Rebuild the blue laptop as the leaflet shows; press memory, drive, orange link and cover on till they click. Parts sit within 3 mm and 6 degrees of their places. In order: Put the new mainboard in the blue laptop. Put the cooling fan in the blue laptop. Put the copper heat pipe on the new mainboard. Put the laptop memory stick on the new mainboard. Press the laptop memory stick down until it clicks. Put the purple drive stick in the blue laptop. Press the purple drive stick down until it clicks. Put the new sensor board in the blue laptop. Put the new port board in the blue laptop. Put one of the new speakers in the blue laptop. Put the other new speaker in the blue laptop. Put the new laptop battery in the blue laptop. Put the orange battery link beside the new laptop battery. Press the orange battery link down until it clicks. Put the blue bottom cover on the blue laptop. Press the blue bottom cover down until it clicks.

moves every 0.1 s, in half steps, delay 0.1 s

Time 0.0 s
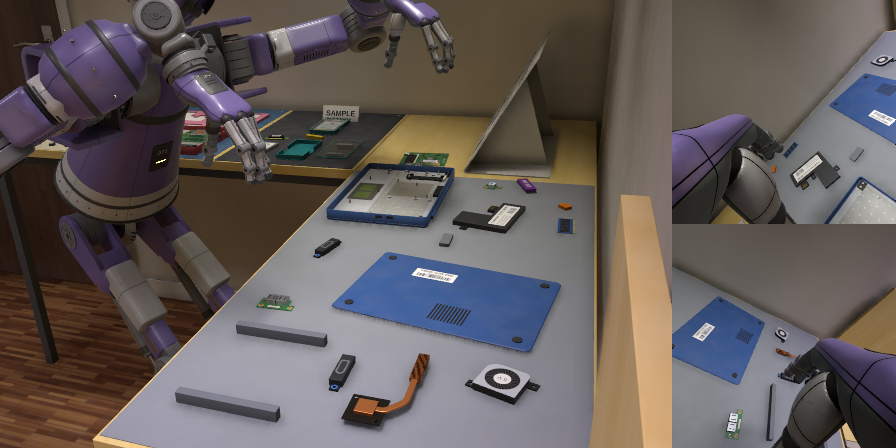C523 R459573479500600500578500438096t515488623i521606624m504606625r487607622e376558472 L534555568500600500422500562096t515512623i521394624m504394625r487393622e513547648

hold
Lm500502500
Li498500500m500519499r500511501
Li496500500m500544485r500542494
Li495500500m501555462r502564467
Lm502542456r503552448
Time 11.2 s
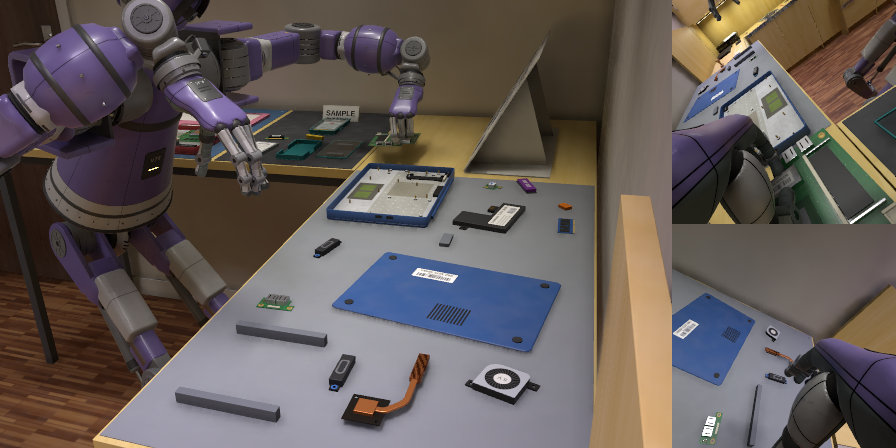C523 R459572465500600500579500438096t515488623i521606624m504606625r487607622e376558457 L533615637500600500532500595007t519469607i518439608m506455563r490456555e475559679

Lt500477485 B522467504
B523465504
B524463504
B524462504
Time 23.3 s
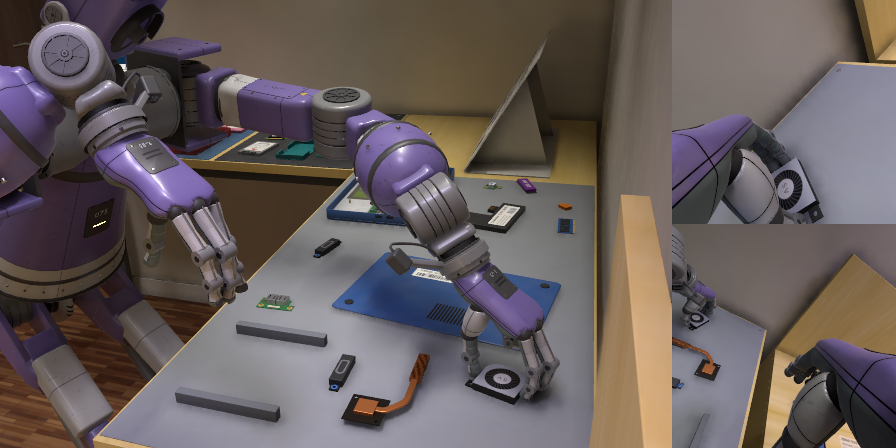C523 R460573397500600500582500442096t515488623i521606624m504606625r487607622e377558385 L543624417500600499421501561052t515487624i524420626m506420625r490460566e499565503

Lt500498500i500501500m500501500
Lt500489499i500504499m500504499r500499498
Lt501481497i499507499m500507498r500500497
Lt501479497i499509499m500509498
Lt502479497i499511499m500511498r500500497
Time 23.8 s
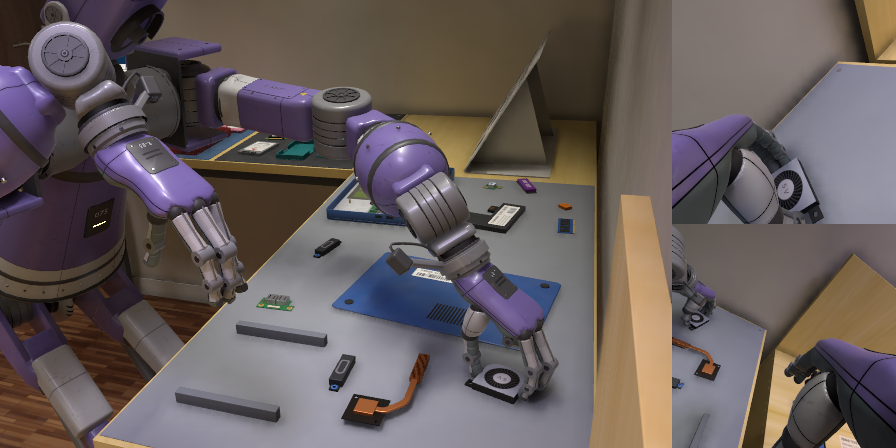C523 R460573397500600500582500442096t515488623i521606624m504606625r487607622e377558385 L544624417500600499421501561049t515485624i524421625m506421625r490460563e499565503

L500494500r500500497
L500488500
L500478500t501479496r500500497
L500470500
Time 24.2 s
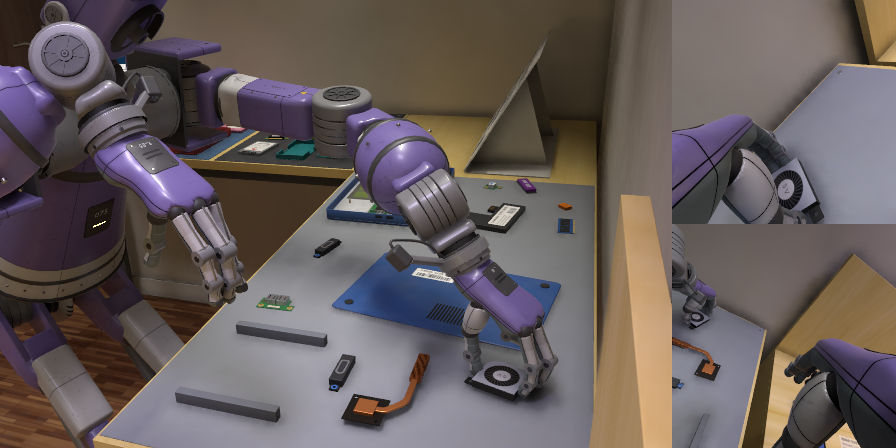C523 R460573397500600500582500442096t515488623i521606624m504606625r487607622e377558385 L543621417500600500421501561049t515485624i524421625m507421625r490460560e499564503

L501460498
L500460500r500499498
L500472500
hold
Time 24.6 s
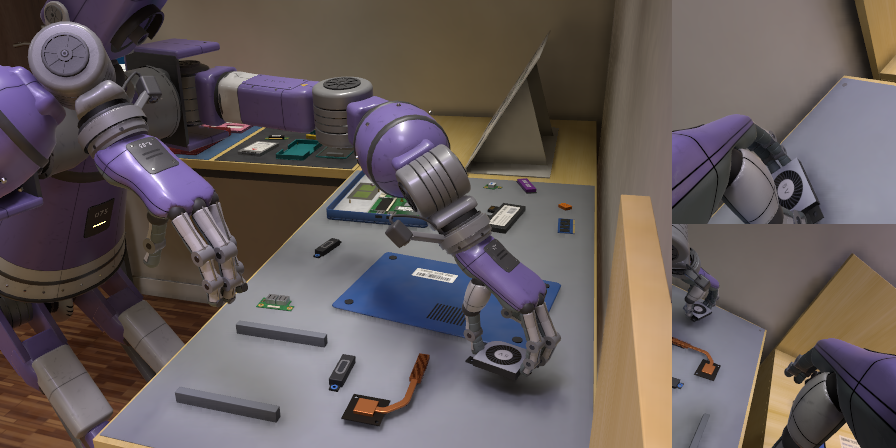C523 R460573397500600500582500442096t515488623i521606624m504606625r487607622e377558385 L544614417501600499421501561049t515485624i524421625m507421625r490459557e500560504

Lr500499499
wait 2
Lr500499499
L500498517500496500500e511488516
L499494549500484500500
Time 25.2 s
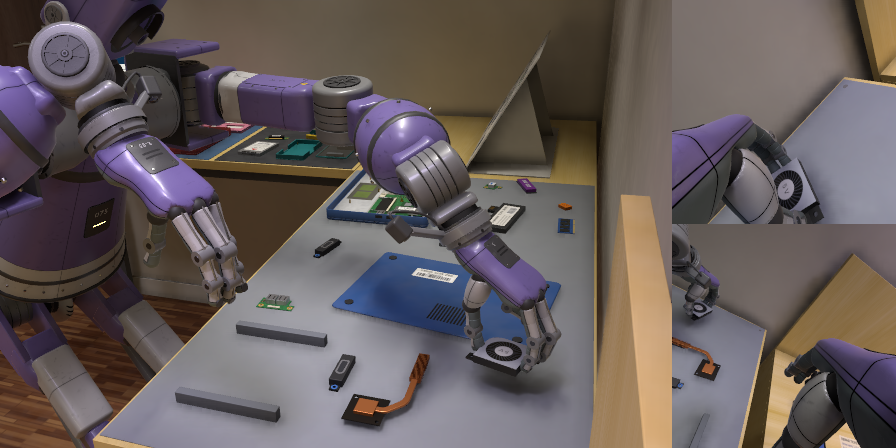C523 R460573397500600500582500442096t515488623i521606624m504606625r487607622e377558385 L543614418501600500420501560049t515485624i524421625m507421625r490457556e500559505

L500490587500472500500
L499488613500464500500
L499486626499460502500
L498488628499458502500e522480598
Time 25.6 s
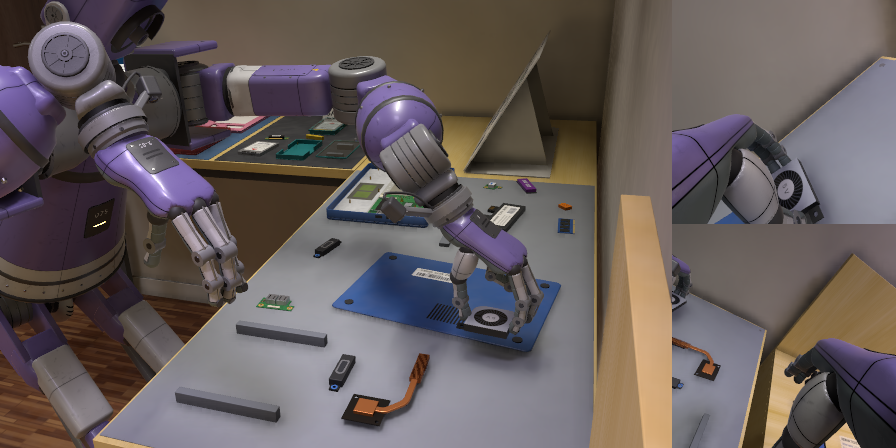C523 R460573397500600500582500442096t515488623i521606624m504606625r487607622e377558385 L543611440501600499408501539049t515485624i524421625m507421625r490457556e508555525

L500488629502456501500e513478594
L499490633502456501500e507486595
L499492633502456501500e501492593
L498494630502458501500e495494591
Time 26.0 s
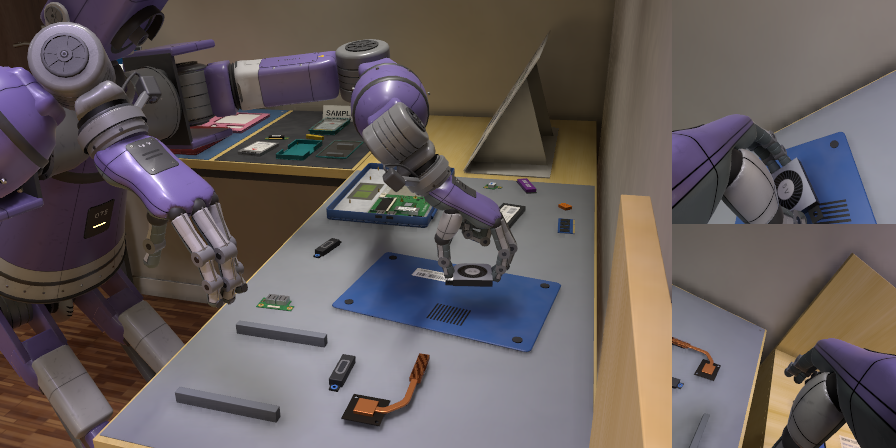C523 R460573397500600500582500442096t515488623i521606624m504606625r487607622e377558385 L542610468501600498400501508049t515485624i524421625m507421625r490457556e509552546

L500494629500458500500e490496592
L498498630500456503500e485504588
L498498630500456503500e479504589
L499500633502456501500e473506587
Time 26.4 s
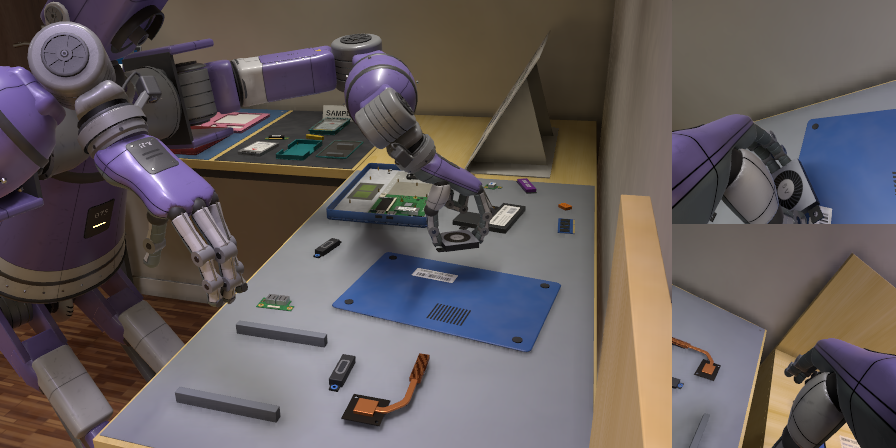C523 R460572397500600500582500442096t515488623i521606624m504606625r487607622e377558385 L542609495502600498403501477049t515485624i524421625m507421625r490457556e506552565

L498502630502456501500e469508586
L499502633502456501500e463510584
L498506630502458501500e458514581
L500506629500458500500e454512576
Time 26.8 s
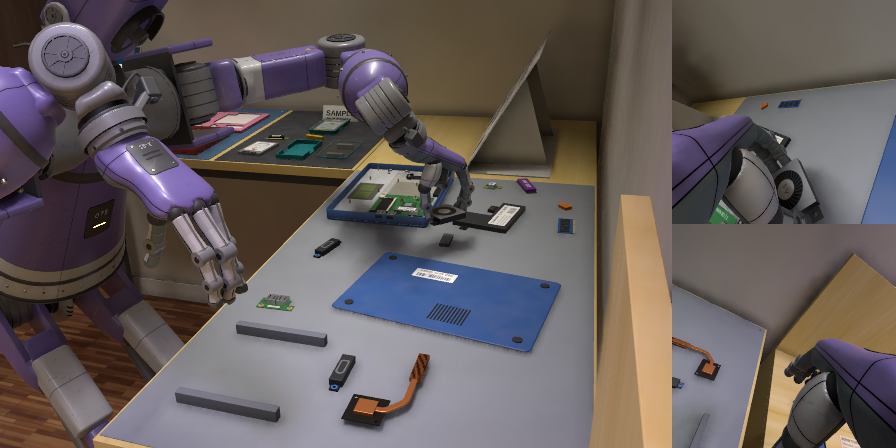C523 R460573397500600500582500442096t515488623i521606624m504606625r487607622e377558385 L541609523502600498415501447049t515485624i524421625m507421625r490457556e498555584

L498506630500456500500
L498508630502456501500
L498510628503458500500
L498512630501458498500t502479496m499511497
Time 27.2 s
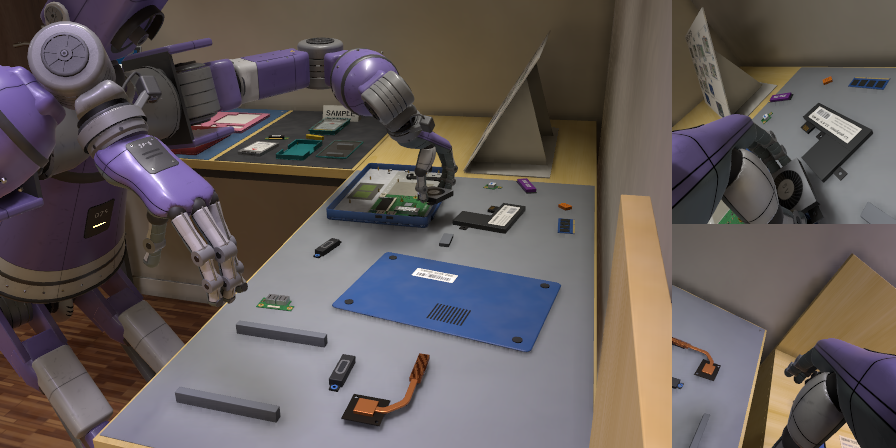C523 R460573397500600500582500442096t515488623i521606624m504606625r487607622e377558385 L540611551503600499436501423049t515485624i524421625m507421625r490457556e486558598

L499512626500458500500
L498514625500458500500
L498520608501464498500
L498530573501476498500
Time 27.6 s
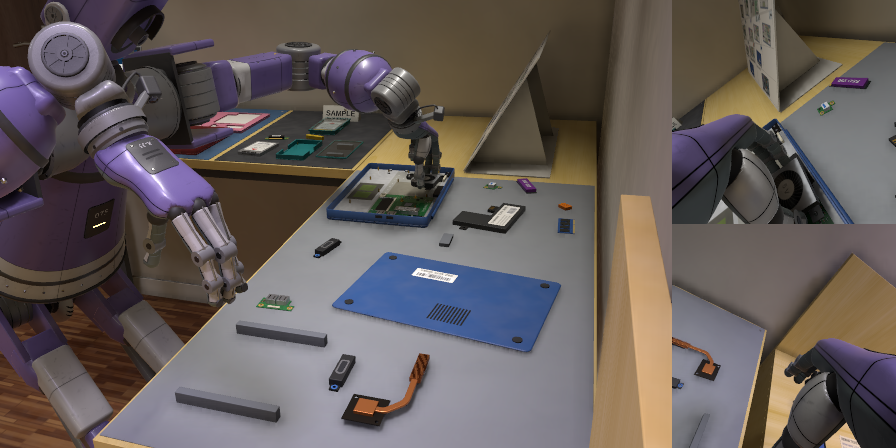C523 R460573397500600500582500442096t515488623i521606624m504606625r487607622e377558385 L540614577504600499461501408049t516485624i524421625m506421625r490457556e475560607

L500528537502488501500
L501516516
hold
L498500499501500498500
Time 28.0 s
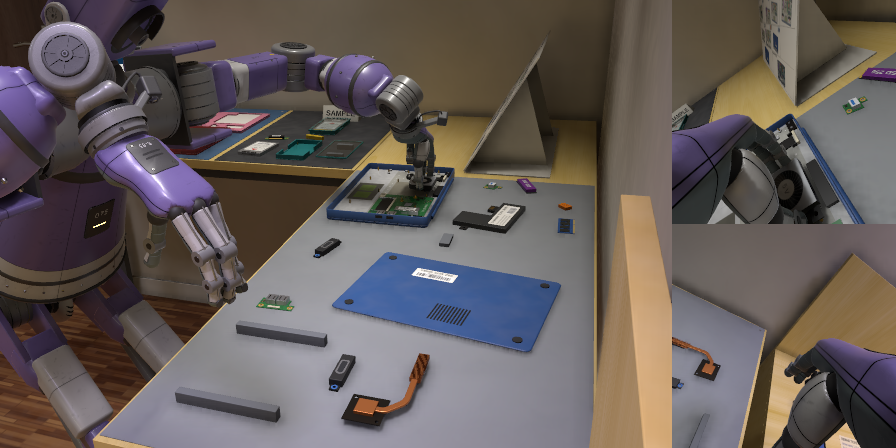C523 R460573397500600500582500442096t515488623i521606624m504606625r487607622e377558385 L540618582503600500466501406049t516485624i524421625m506421625r490457556e474561608

hold
L500500500
hold
L498504499498502499500
L498508499
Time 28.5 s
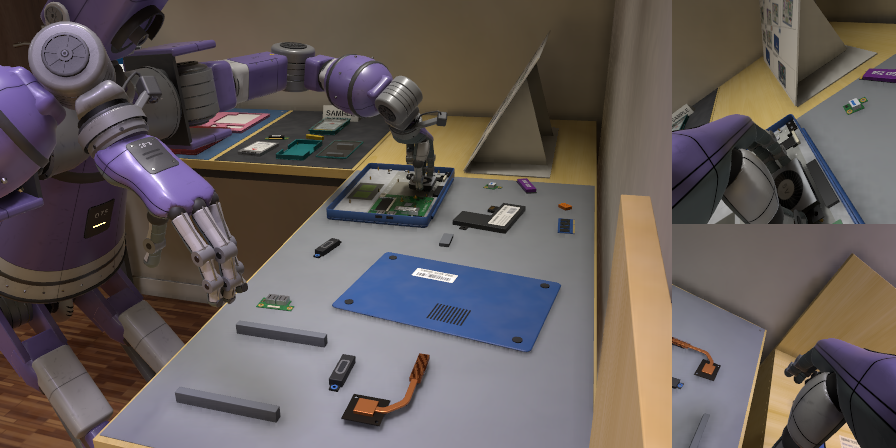C523 R460573397500600500582500442096t515488623i521606624m504606625r487607622e377558385 L540618582504600500466501406049t516485624i524421625m506421625r490457556e473561608

L498510499
L501510498
L500510500
L500508500
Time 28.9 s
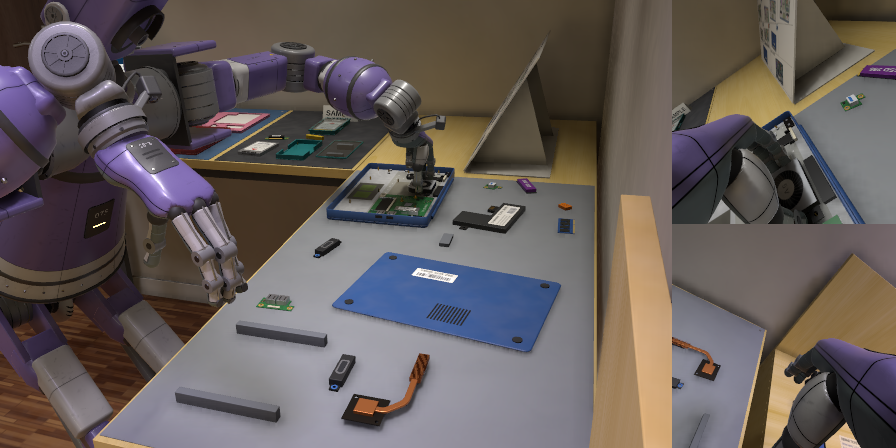C523 R460573397500600500582500442096t515488623i521606624m504606625r487607622e377558385 L540620582504600500466501406048t516485624i524421625m506422625r490457556e473561608

L500508500
L500500500
hold
hold
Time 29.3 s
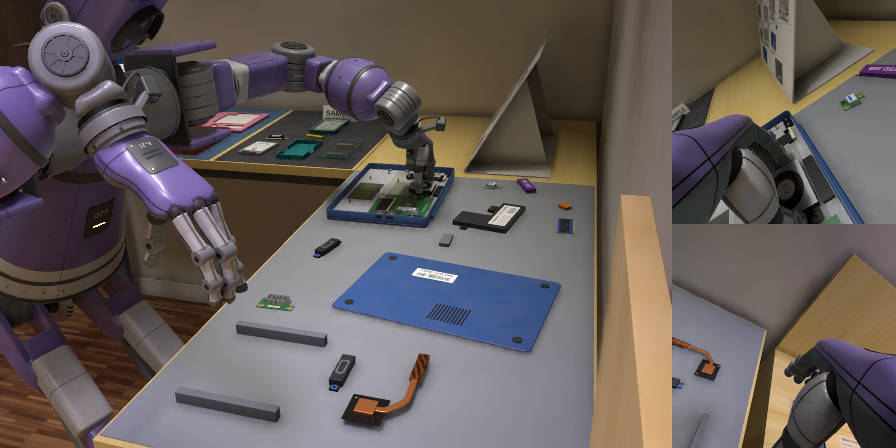C523 R460573397500600500582500442096t515488623i521606624m504606625r487607622e377558385 L540621582504600500466501406049t516485624i524422625m506422625r490457556e474561608

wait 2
Lt500479496m500509498
Lt500484498i500508499m500507499
Lt500494500i500503500m500503500
Lt500501500i500499500m500499500
Lt500501500m500499500
Lt500501500i500498500m500498500
Lt500502500i500498500m500498500
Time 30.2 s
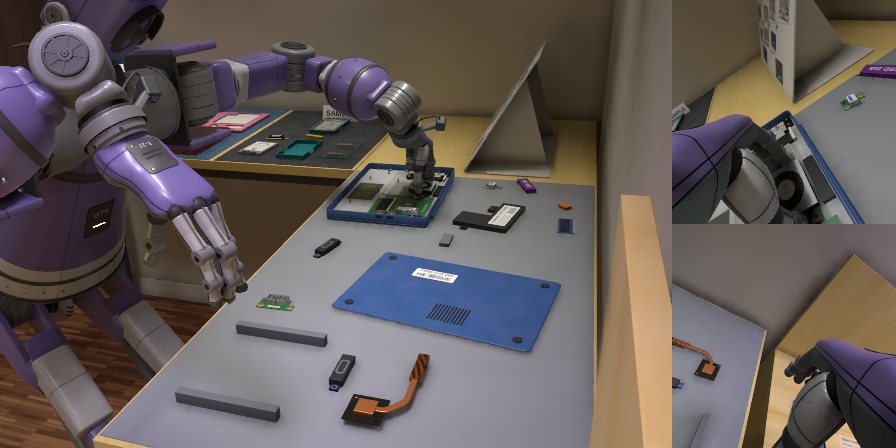C523 R460573397500600500582500442096t515488623i521606624m504606625r487607622e377558385 L540621582504600500466501406053t515488625i524419626m506420625r490457556e474561608

Lt500504500i500496500m500496500
Lt500503500m500496500
Li500498500m500498500
hold
hold
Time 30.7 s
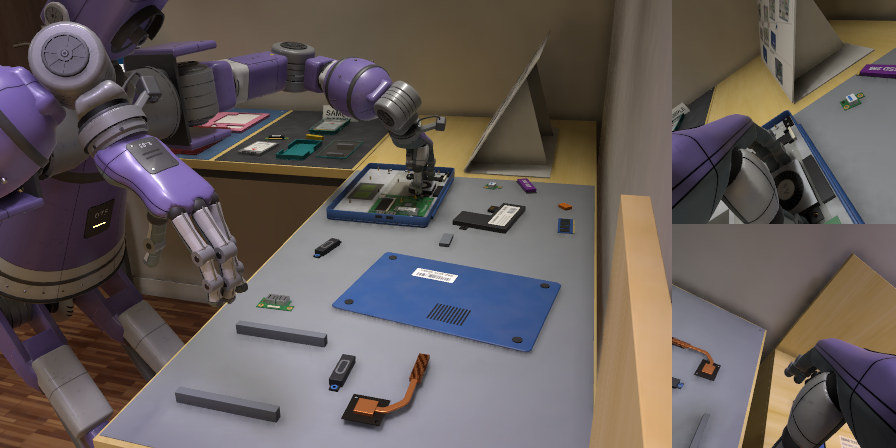C523 R460573397500600500582500442096t515488623i521606624m504606625r487607622e377558385 L540621582504600500466501406059t515490625i524416626m506416625r490457556e473561608

L500498500
L500494500
L500488500
L500484500r500502504
L500482500r500503506
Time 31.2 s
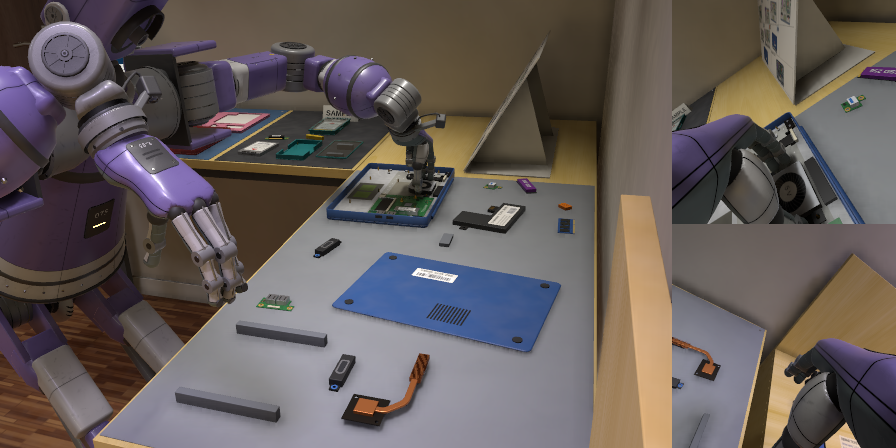C523 R460573397500600500582500442096t515488623i521606624m504606625r487607622e377558385 L540618582504600500466501406059t515491625i524416626m506416625r490458556e473561608

L498486499r500503507
L490490493500502503500t500499500r500501506
L485494487501502506500r500500504
L482500484501500506500r500499503
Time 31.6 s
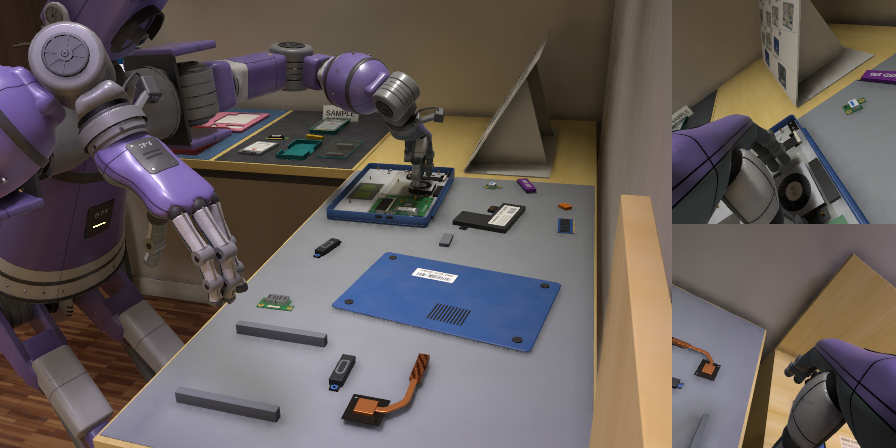C523 R460573397500600500582500442096t515488623i521606624m504606625r487607622e377558385 L538616581502600500465501406059t515490625i524416626m506416625r490460564e473560609

L482504484501500506500
L487510491499500504500
L497516498
L500520500
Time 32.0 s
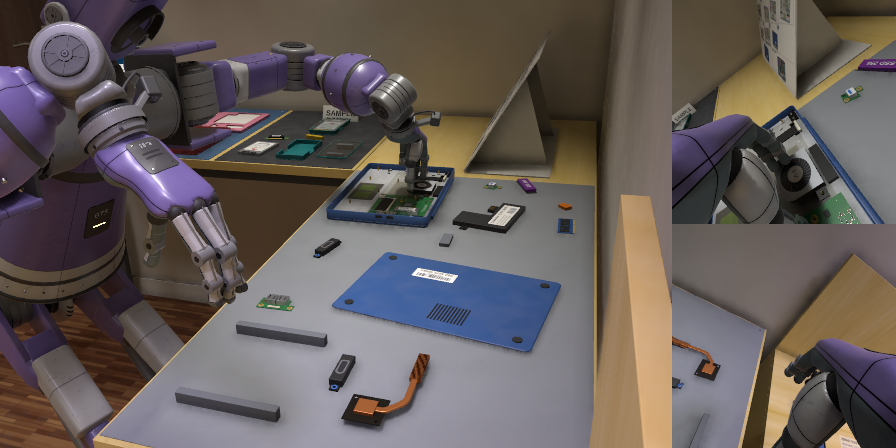C523 R460573397500600500582500442096t515488623i521606624m504606625r487607622e377558385 L535618579500600500465500406059t515490625i524416626m506417625r490460566e474560608

L500520500
L500526500m501499501
L500530500
L500530500m501499502
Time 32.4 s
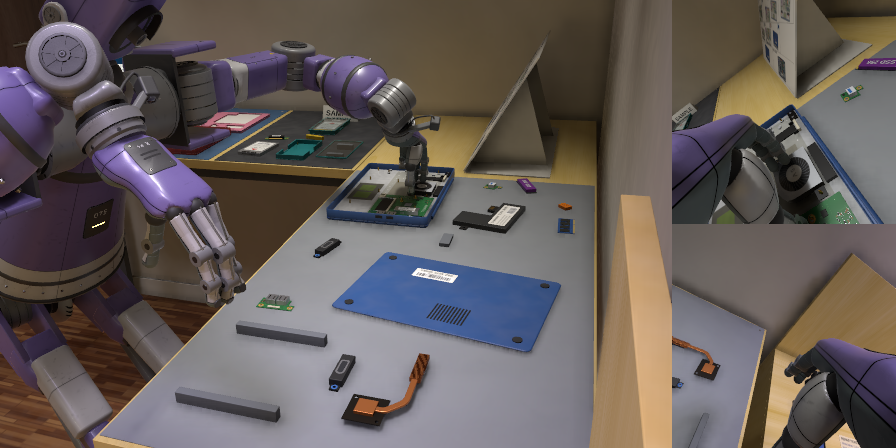C523 R459573397500600500582500442096t515488623i521606624m504606625r487607622e377558385 L535619579501600502465502406059t515490625i524416625m506416624r490459566e474560608

L500526500
L500526500
L500524500
L500512500
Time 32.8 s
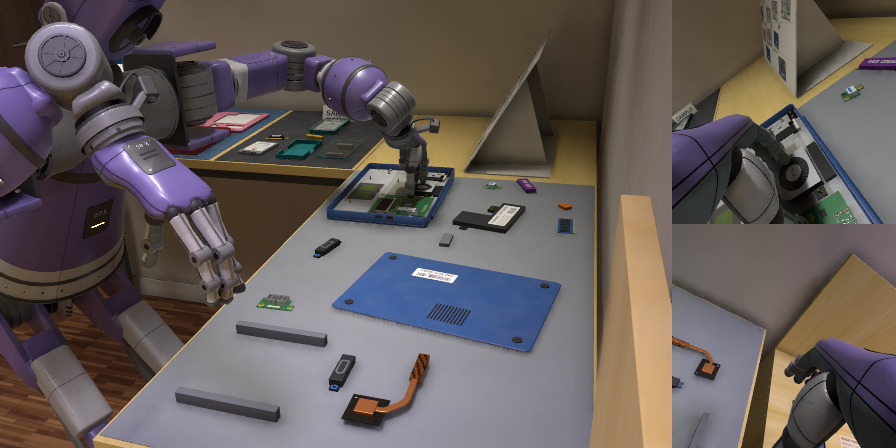C523 R459573397500600500582500442096t515488623i521606624m504606625r487607622e377558385 L535619579502600502466503406059t515490625i524416625m506416624r490459566e475560608

L500498500m500499503
L500484500
L500470500
L500466500m500500499
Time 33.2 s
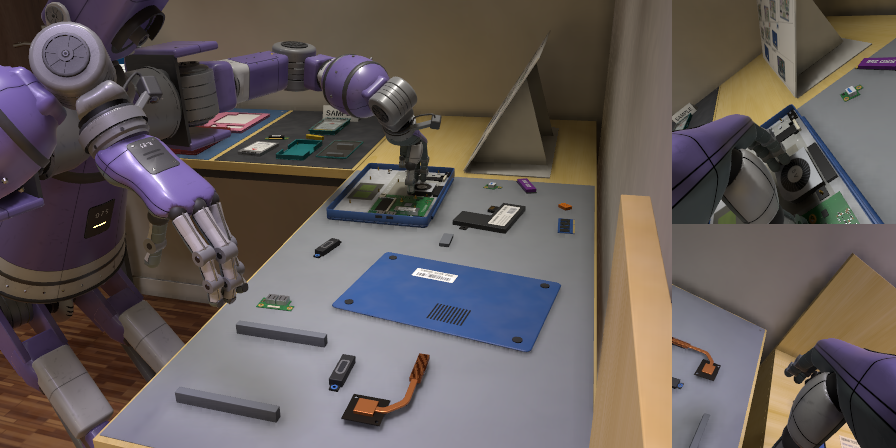C523 R460573397500600500582500442096t515488623i521606624m504606625r487607622e377558385 L535616579500600500465500406059t515490625i524416626m506415627r490459566e474560608

L500470500m500501498
L500482500
hold
hold
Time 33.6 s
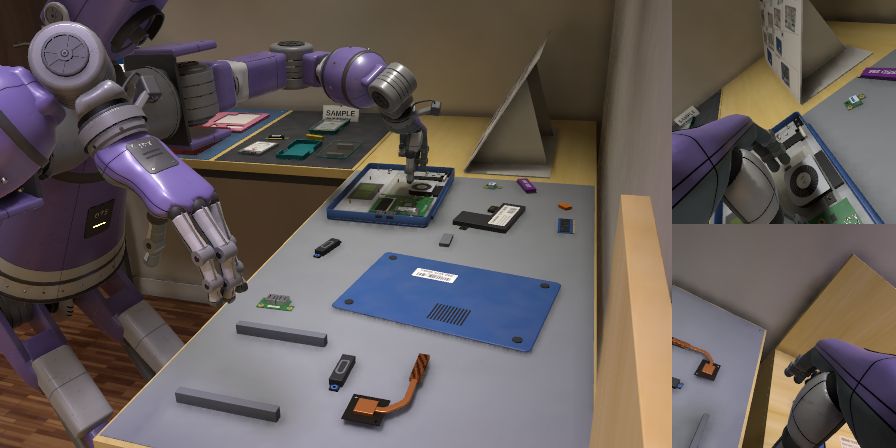C523 R460573397500600500582500442096t515488623i521606624m504606625r487607622e377558385 L535612579500600500465499406059t515490625i524416626m506416625r490459566e473560608

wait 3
Lt500503500i499497500m500505498
Lt500509501i497490501m499518489
Lt500517500i494483500m499537469
Lt500518498i493483498m500533460
Lt500513497i495489497m501519463
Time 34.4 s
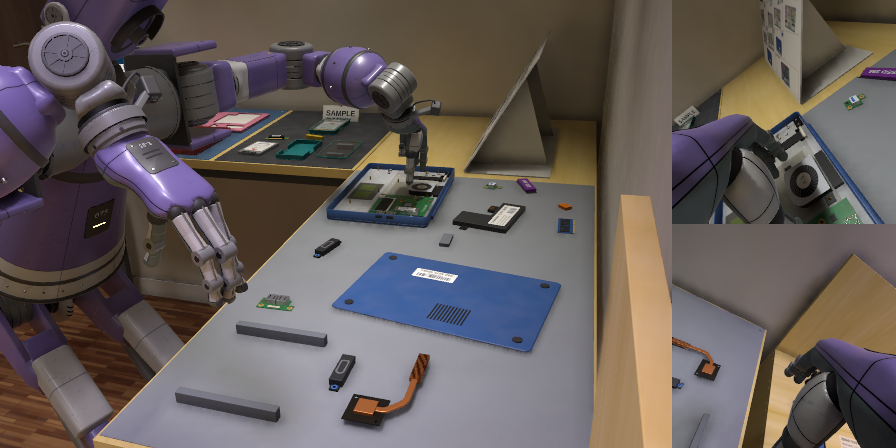C523 R460573397500600500582500442096t515488623i521606624m504606625r487607622e377558385 L535612579500600500465499406064t515503625i519402626m505446605r490459566e473560608

Lt500507498m501505479
Li499498499
Lm500500497
Lm500500498
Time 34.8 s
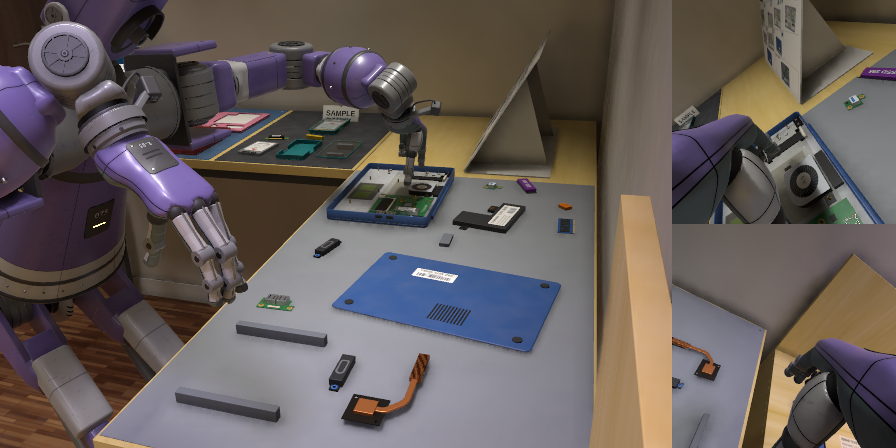C523 R460573397500600500582500442096t515488623i521606624m504606625r487607622e377558385 L535612578500600500465499406071t515513623i516398625m506456575r490459566e473560608

Lt500495501i500501500
L496498475500512500500t500488502i500507501
L489494440500530500500t500485501i500511500
L483492408500548500500t500486496
L478490385500560500500t500489491
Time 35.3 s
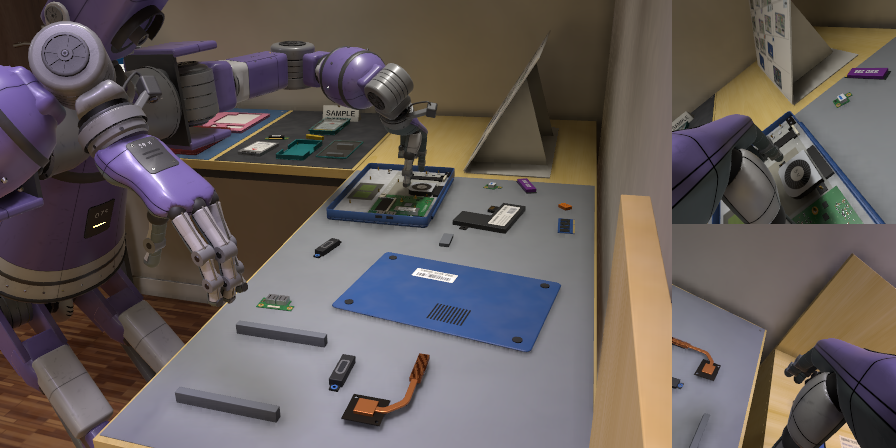C523 R460573397500600500582500442096t515488623i521606624m504606625r487607622e377558385 L534611570500600500452500412052t515499624i515409627m506456574r490459566e476559607

L477490379500562500500t500488484i499506491
L478492375500564500500t500490486i500511483
L481492374499566502500t501488491i501511484
L482494375499564502500t500496496i501509490
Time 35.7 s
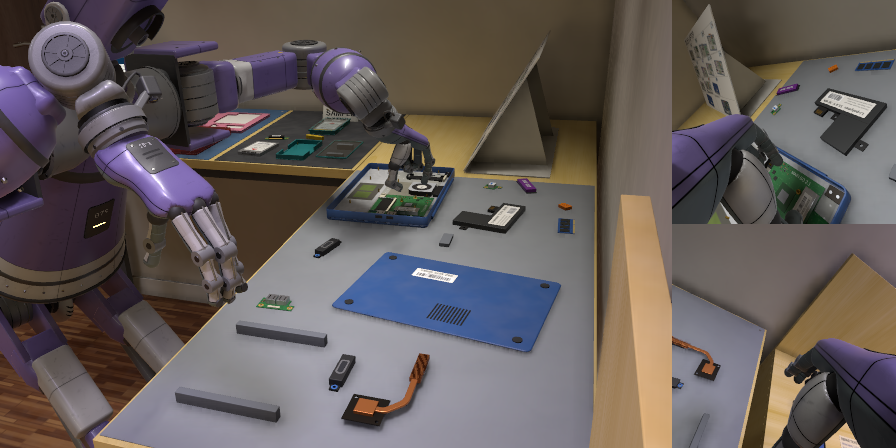C523 R460573397500600500582500442096t515488623i521606624m504606625r487607622e377558385 L529609544500600501418500443031t516485609i515420614m506456574r490459566e484559600

Re501500498 L484496374500564500500t501497499i501503497e548488448
L482496375500564500500t500497499i500503499
L478494375497566500500t500500499
L472500380497564500500t500497499i501504499m500500499r500500499
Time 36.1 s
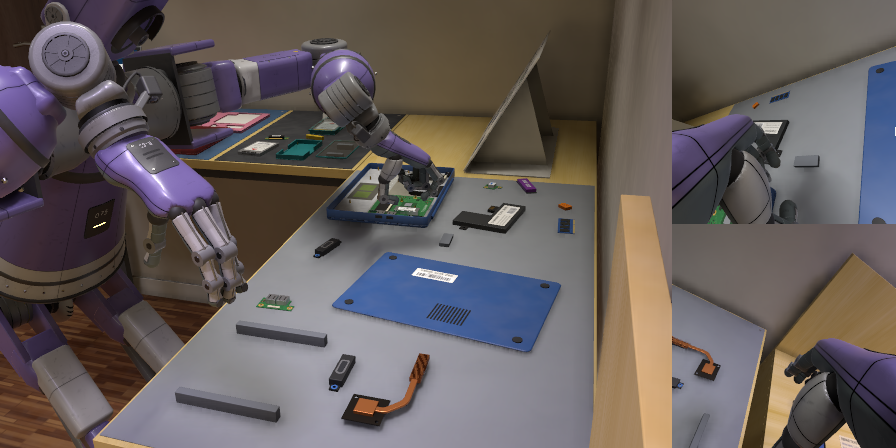C523 R460573397500600500582500442096t515488623i521606624m504606625r487607622e377558385 L526608517500600501401500488023t516479607i516425608m506456574r490459566e495557588

L472500380497564500500t500499500i500503500m500501500r500501500
L470500379499564502500t500499500i500502499e537490430
L471502377499564502500t500503501i500500501m500500501r500500501e535490426
L476504378497564500500t501500500i500501500e530494423
